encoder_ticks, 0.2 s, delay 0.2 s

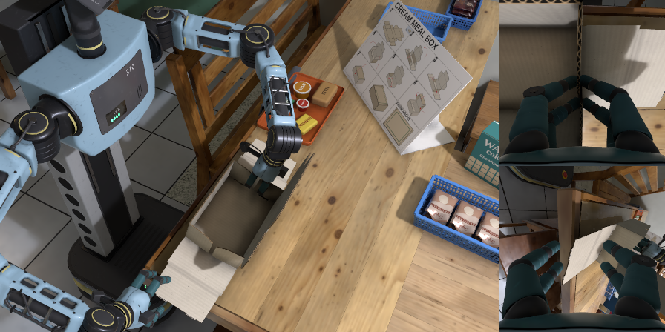R joints 76 83 -96 90 141 -72 -106, 414 -327 66, -2 76 -65, -9 64 76, 59, tips 19 -38 131, 19 38 131, -19 38 131, -19 -38 131. L joints 89 21 -100 76 106 -90 -35, 467 77 59, -30 0 -95, -2 100 1, 0, tips 19 2 128, 19 -11 127, -19 -8 127, -19 6 125. Torso joints 605. Base. Camera 850 -695 1139, -30 57 -76, 88 48 1
2911,2990,955,3074,3648,1226,842,59,19,-38,131,19,38,131,-19,38,131,-19,-38,131,3060,2282,910,2908,3250,1025,1646,0,19,2,128,19,-11,127,-19,-8,127,-19,6,125,605,0,0,2048

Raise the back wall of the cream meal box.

2939,2947,874,3018,3706,1244,832,60,19,-39,130,19,38,131,-19,38,131,-19,-38,131,3053,2263,914,2863,3267,1002,1623,0,19,-10,120,19,1,121,-19,5,120,-19,-6,119,605,0,0,2048
